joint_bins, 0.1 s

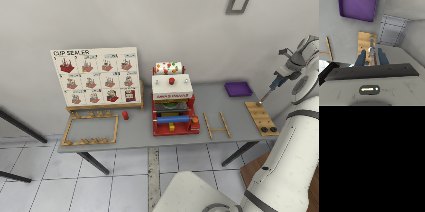R joints -2 58 46 0 75 -53, 790 22 181, 1 0 -100, 82 -58 0, 36. Torso joints 463. Base. Head 36 53. Camera -17 194 736, 48 35 -80, 59 -81 0

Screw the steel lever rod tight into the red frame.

128 128 128 128 127 128 83 128 128 128 128 128 128
